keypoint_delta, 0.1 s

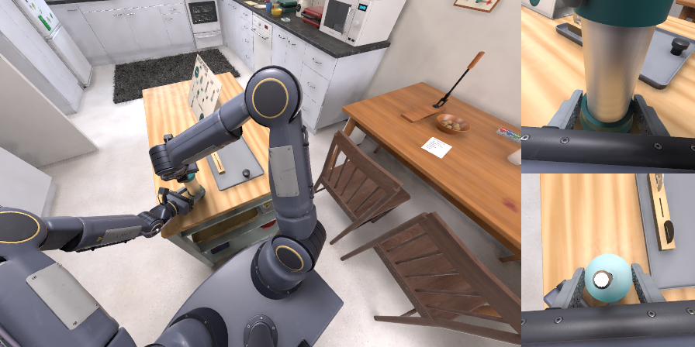R -284 531 392, -21 87 46, 91 0 41, 59. L -285 652 389, 39 41 83, 90 1 -43, 65. Base. Camera 680, 0 81 59, 100 0 0

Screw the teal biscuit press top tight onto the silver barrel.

R472501494557500547552499475 L500500500490500504507500496 B500500500
